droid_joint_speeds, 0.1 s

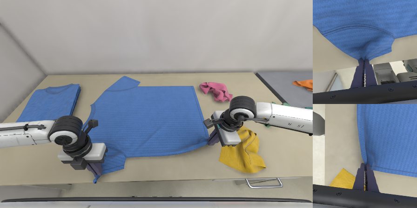R joints 71 61 -95 121 -110 77 -29, 358 -258 836, 0 -1 -100, 100 2 0, 4. L joints 73 63 -104 134 75 -78 74, 236 236 837, -21 0 -98, 2 -100 0, 4. Torso joints 403. Base. Head 0 50. Camera 147 0 1368, 64 0 -77, 0 -100 0

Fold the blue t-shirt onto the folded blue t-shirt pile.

[0.10, -0.12, 0.07, -0.26, 0.33, 0.14, -0.22, 1.00, 0.28, -0.09, 0.25, -0.25, 0.58, -0.24, -0.27, 0.99, 0.001, 0.000, 0.000, 0.00, 0.00, 0.00]
